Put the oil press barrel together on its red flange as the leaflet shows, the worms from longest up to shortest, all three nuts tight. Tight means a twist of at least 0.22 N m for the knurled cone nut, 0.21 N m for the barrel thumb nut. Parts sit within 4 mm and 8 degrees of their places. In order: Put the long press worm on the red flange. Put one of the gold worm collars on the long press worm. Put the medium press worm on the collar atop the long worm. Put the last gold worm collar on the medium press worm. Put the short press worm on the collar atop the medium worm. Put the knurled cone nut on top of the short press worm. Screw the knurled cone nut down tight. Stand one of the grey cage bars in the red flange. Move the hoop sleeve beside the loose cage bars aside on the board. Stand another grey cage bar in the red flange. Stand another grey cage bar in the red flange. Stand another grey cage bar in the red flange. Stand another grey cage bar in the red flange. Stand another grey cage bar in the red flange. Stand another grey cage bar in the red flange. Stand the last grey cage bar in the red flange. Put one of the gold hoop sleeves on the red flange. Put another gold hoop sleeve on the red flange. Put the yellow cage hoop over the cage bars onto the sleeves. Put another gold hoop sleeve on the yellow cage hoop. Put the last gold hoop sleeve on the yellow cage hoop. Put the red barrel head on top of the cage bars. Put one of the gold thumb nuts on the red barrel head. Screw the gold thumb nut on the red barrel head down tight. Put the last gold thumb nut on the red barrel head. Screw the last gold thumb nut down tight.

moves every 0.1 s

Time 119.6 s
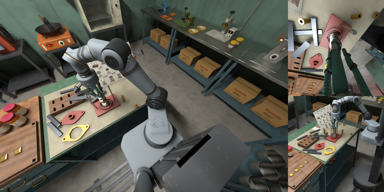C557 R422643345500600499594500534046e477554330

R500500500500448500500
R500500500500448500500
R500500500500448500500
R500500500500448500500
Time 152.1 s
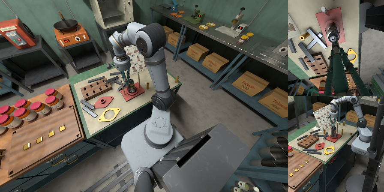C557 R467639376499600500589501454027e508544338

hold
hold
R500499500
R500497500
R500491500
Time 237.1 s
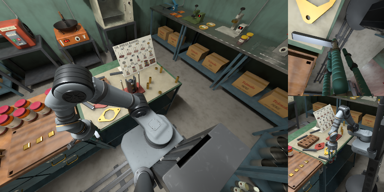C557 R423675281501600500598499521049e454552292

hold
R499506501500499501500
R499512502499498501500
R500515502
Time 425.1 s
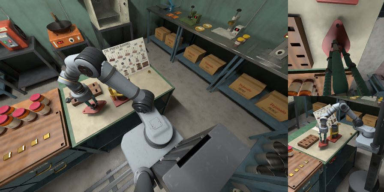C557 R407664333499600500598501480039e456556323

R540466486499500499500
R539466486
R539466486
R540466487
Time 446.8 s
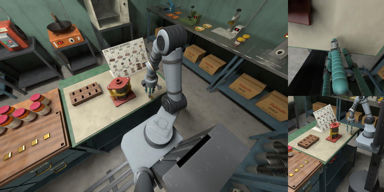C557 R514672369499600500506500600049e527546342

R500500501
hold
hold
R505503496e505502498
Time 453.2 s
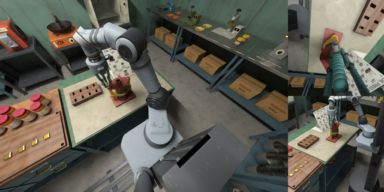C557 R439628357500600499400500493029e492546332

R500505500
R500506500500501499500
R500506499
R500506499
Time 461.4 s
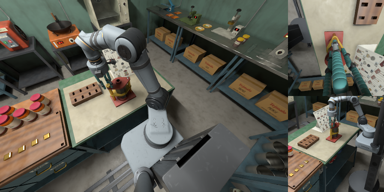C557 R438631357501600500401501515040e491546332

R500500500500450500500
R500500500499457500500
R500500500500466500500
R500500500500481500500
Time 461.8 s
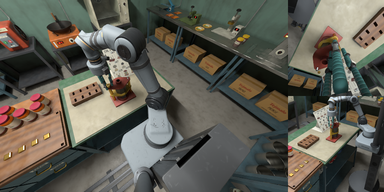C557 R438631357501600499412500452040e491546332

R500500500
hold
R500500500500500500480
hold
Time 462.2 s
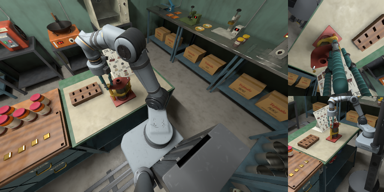C557 R438631357501600499415500447040e491546332

hold
hold
hold
hold
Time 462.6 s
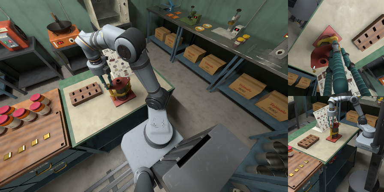C557 R438631357501600499415500447031e491546332

hold
hold
hold
hold
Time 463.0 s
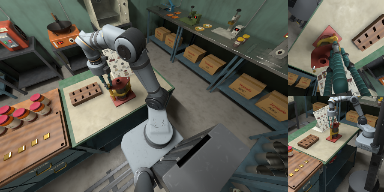C557 R438631357501600499415500447029e491546332

hold
hold
R500500500500514500500
R500500500500528500500
R500500500500540500500
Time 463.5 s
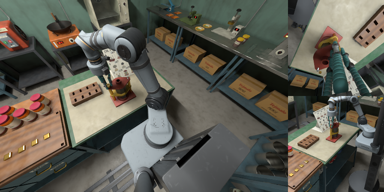C557 R438631357501600499406500466029e491546332

R500500500500548500500e501502501
R500500500500551500500
R500500500500552500500
R500500500500553500500
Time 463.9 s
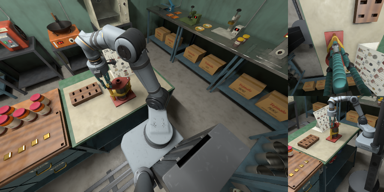C557 R438631357501600499408501539029e491546332

R500500500501553500500
R501500500500552500500
R501500500500552500500
R501500499500552500500
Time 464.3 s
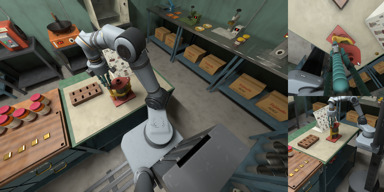C557 R438631357501600499463501593029e491546332

R501500499500552500500
R501500499500553500500e501502501
R501500499500553500500
R501500499500552500500
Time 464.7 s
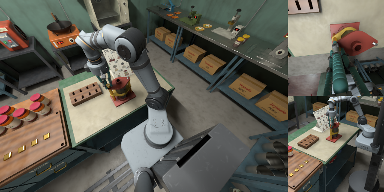C557 R438631357500600499540501592029e491546332

R501500499500552500500
R501500499500553500500
R501500499500553500500
R500500499500552500500
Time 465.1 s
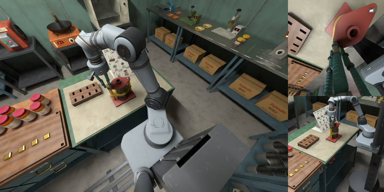C557 R438631357500600499593500537029e491546332

R500500499500552500500
R500500499500552500500
R500500499500552500500e501501501
R500500499500553500500
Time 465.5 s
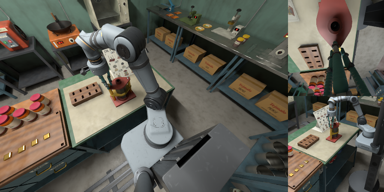C557 R439631357500600499592499460029e491546332

R500500499500553500500
R500500499500552500500
R500500499500552500500
R500500499500552500500
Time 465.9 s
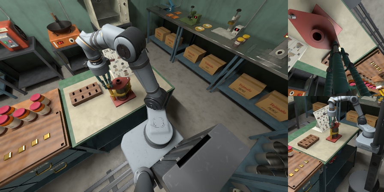C557 R439631357500600499536499407029e490545332

R499500499500553500500
R499500499500553500500
R499500499500551500500e500502501
R500500499500543500500
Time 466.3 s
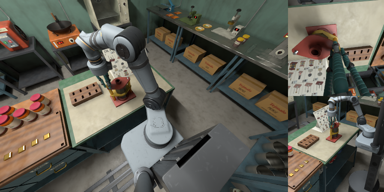C557 R439631357500600499460500408029e490545332

R500500499500533500500
R500500500500519500500
hold
R500500500500501500500
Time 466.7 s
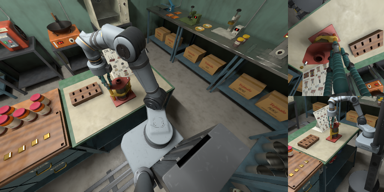C557 R439631357500600499433500425029e490545332

hold
R500500500500500500515
R500500500500500500511
hold
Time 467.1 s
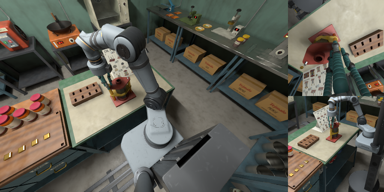C557 R439631357501600499433500426036e490545332

hold
R500500500
R500500500500498500500
R500500500500495500500
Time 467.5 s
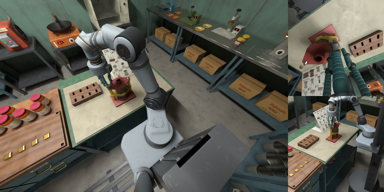C557 R438631357500600499435500424040e490545332

R500500500500485500500
R500500500500473500500
R500500500500461500500
R500500500500452500500
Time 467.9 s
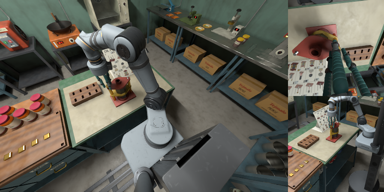C557 R439631357501600499475499403040e490545332

R500500500500448500500
R500500500500448500500
R500500500500448500500
R500500500500448500500
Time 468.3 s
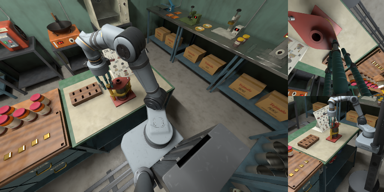C557 R439631356501600499551499414040e490545332

R500500500500448500500
R500500500500448500500
R500500500500448500500
R500500500500448500500
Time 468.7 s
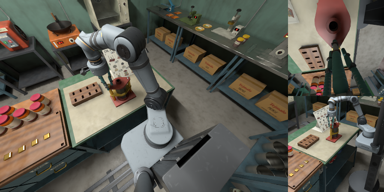C557 R439631356501600499594499466040e490545332

R500500500500448500500
R500500500500448500500
R500500500500448500500
R500500500500448499500
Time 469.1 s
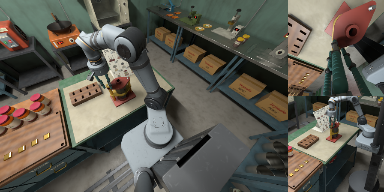C557 R439631356500600500591500542040e491545332

R500500500500447499500
R499500500500447500500
R500500500499448500500e501504503
R500500500499448499500
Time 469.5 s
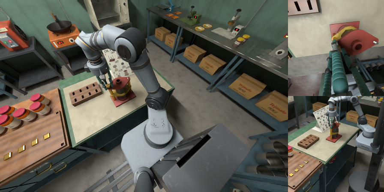C557 R438631357501600499524500597040e491546332

R500500501500448500500
R500500500500448500500
R501500500500449500500
R500500500500449500500
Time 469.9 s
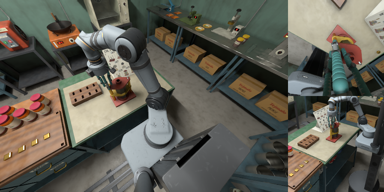C557 R438631357500600500449501586040e491546332

R500500500500448499500
R500500500500447499500
R500500500500448500500
R500500500500448500500
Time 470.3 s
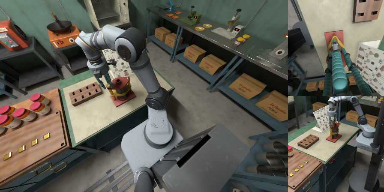C557 R438631357500600500403501524040e491546332

R500500500500448500500
R500500500500449500500
R500500500500457499500
R500500500500467499500
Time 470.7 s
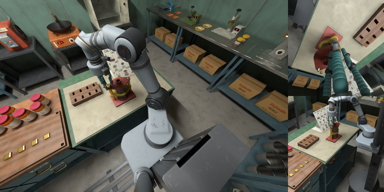C557 R438631357501600500410501457040e491546332

R500500500500481500500
R500500500
hold
R500500500500501500480
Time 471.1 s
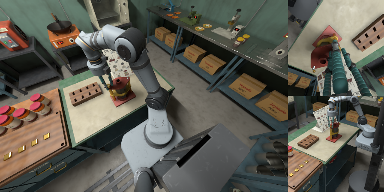C557 R438631357501600500415500447040e491546332

hold
R500500500500500500500
hold
hold
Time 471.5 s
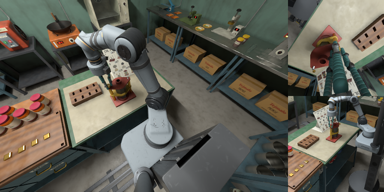C557 R438631357501600500415500447030e491546332

hold
hold
hold
hold
hold
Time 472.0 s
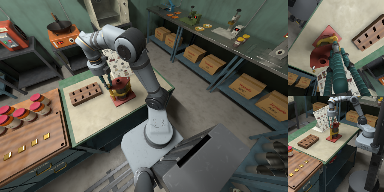C557 R438631357501600500415500447029e491546332

R501500499500513500500
R501500499500528500500
R501500499500540500500
R501500499500548500500e500503502
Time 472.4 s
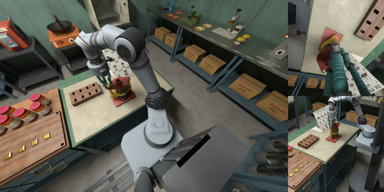C557 R438631357501600500401501490029e491546332

R501500499500552500500
R501500499500553500500
R501500499500553500500
R500500499500553500500
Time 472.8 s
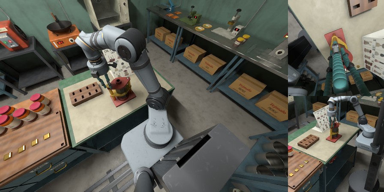C557 R439632357501600499423501563029e491547333

R500500499500553500500
R500500499500553500500
R500500499501552500500
R500500499501552500500
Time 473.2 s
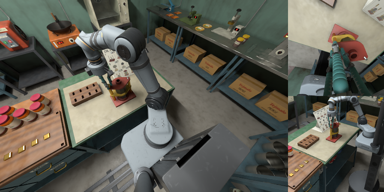C557 R438632357501600499490501600029e490546332

R500500499500552500500
R500500499500552500500
R500500499500553500500e501502501
R500500499500553500500
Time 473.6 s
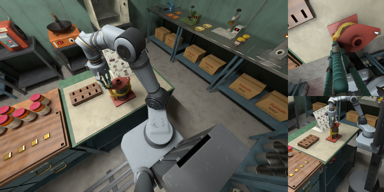C557 R439632357501600499564500577029e490546332

R500500499500552500500
R500500499501552500500
R500500499501552500500
R500500499501552500500
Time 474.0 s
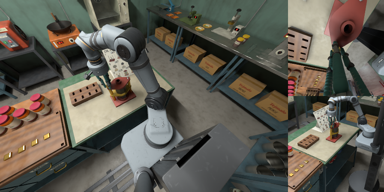C557 R439632357501600499600499509029e490546332

R500500499501553500500
R500500499501553500500
R500500500501552500500
R500500500501552500500
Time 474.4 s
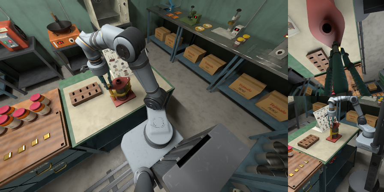C557 R438632357501600499577499436029e490545332

R500500500501552500500e501501500
R500500500501553500500
R500500500501553500500
R500500500501552500500
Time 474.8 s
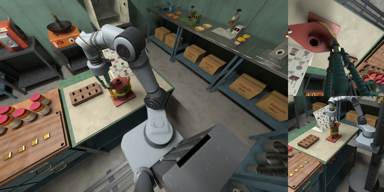C557 R438632357500600499508499400029e490545332

R500500500501552500500
R500500500501551499500
R500500500500544499500
R501500500500534500500
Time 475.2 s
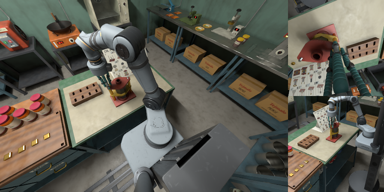C557 R438632357500600499442500418029e490545332

R501500499500519500500
hold
hold
hold
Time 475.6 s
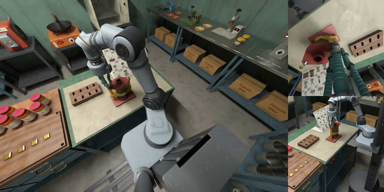C557 R438632357500600499434500425029e490545331

R501500499500500500514
R501500499500500500511
hold
hold
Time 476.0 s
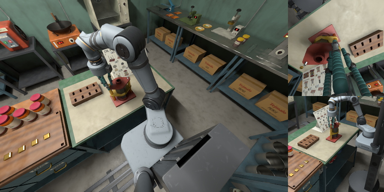C557 R439632356500600499434500425040e490545331

R499500501500498500500
R500500501500497500500
R500500500500490500500
R500500500500479500500
